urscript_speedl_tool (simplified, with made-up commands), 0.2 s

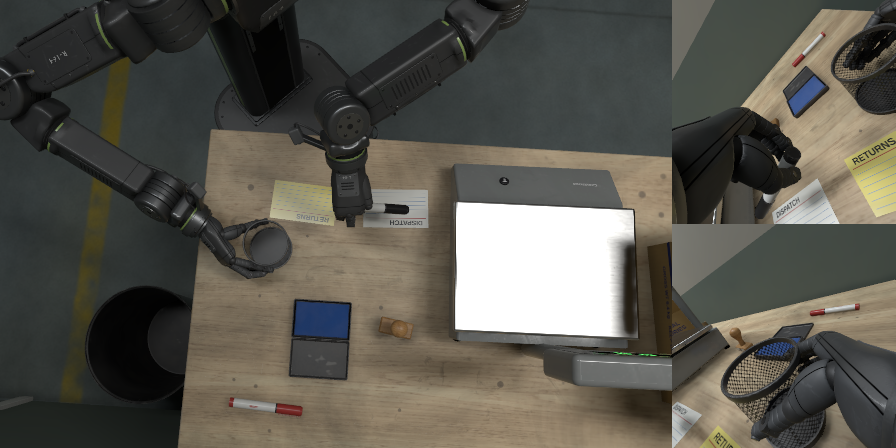R -131 992 115, 89 44 10, 11 0 -99, 75, tips 13 -4 105, 18 84 106, 3 82 106, -10 80 103, -23 83 89. L 20 934 178, 12 99 -3, -3 3 100, 10, tips 13 -26 104, 20 -48 105, 5 -51 105, -8 -35 47, -18 -35 43. Camera 1052, 0 99 16, 100 0 0

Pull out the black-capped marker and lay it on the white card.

right: speedl(in_tool([0.000, 0.000, 0.000, 0.00, 0.00, 0.00]), a=5)
right: rq_move(64)
right: set_thumb([-0.005, -0.003, 0.001])
right: set_index([0.000, 0.000, 0.000])
right: set_middle([0.000, 0.000, 0.000])
right: set_ring([0.000, 0.000, 0.000])
right: set_little([0.000, 0.000, 0.000])
left: speedl(in_tool([-0.087, 0.043, 0.113, -0.01, -0.51, 0.18]), a=5)
left: rq_move(255)
left: set_thumb([0.000, 0.000, 0.000])
left: set_index([0.000, 0.000, 0.000])
left: set_middle([0.000, 0.000, 0.000])
left: set_ring([0.000, 0.000, 0.000])
left: set_little([0.000, 0.000, 0.000])
